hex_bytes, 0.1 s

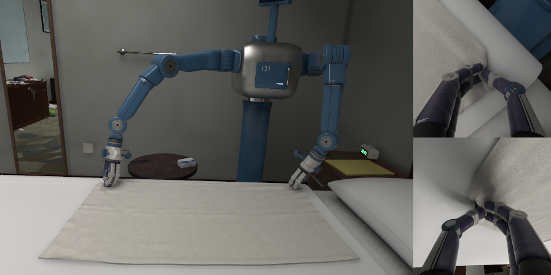R -376 496 1023, -13 94 -30, 72 -12 -68, 0, tips 0 -3 145, 12 12 147, -12 11 147. L 397 495 1075, -39 90 18, 68 14 72, 0, tips 0 9 146, 12 -6 148, -12 -6 147. Camera 1101, 1 27 96, 100 -5 0

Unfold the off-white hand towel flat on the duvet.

7FD7EA7FD800800800FFF80074E84D80088C83280088C82F8018137FE800800800FFF8008AE84B80076683380075F835
